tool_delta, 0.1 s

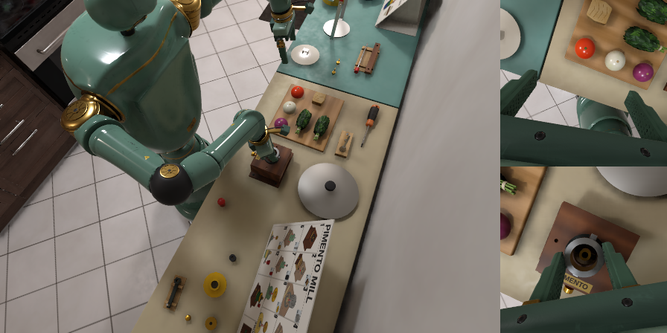R 33 834 458, 33 94 7, 21 -1 -98, 46. L 103 705 811, 22 97 -6, -29 1 -96, 110. Base. Camera 940, -5 90 43, 100 5 0

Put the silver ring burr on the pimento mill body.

R497500505499501500490 L500500500 B500500500
